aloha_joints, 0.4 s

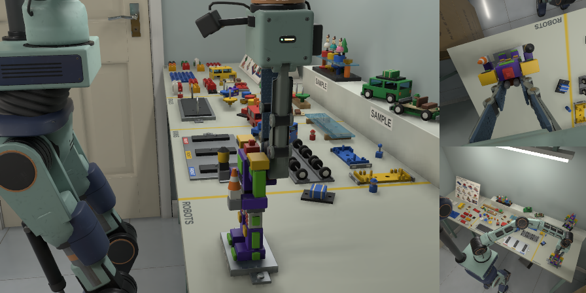R joints 36 67 -50 58 47 73 102, 378 -550 141, 0 1 -100, 1 100 1, 31. Torso joints 403. Base. Camera 229 -1120 349, 13 94 -32, 99 -14 -1
[0.637, 1.162, -0.866, 1.010, 0.824, 1.283, 1.773, 0.22, 0.403, 0.000, 0.000, 0.000]

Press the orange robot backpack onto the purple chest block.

[0.639, 1.172, -0.861, 1.010, 0.827, 1.273, 1.772, 0.14, 0.403, 0.000, 0.000, 0.000]
